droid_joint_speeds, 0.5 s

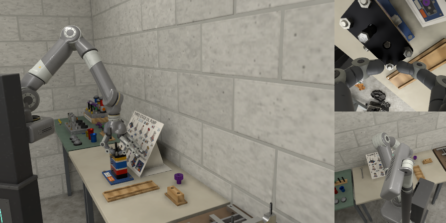R joints 30 40 -49 126 41 44 -38, 184 -406 140, 0 0 -100, -1 -100 0, 19, tips 0 -22 157, 30 124 157, 0 21 160, -30 124 157. Torso joints 867. Base. Camera -1094 -1045 645, 94 27 -21, 27 -96 -3

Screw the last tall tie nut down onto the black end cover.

[0.00, 0.01, 0.00, 0.00, 0.01, 0.00, -0.09, 0.92, 0.000, 0.008, 0.000, 0.000, 0.000, 0.000, 0.000, -0.010, 0.000, 0.000, 0.000, 0.000, 0.001, 0.000, 0.000, 0.000]
